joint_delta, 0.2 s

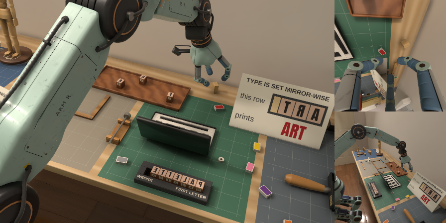R joints 5 35 68 -15 45 23, 670 -114 121, 33 -23 -91, 88 -28 39, 44, tips 0 -27 146, 23 14 147, -31 18 147. Torso joints 146. Base. Camera -178 -365 694, 69 32 -64, 48 -88 7

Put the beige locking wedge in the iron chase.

R488584378467520350499t500500501i500500500m500500500 B500500500
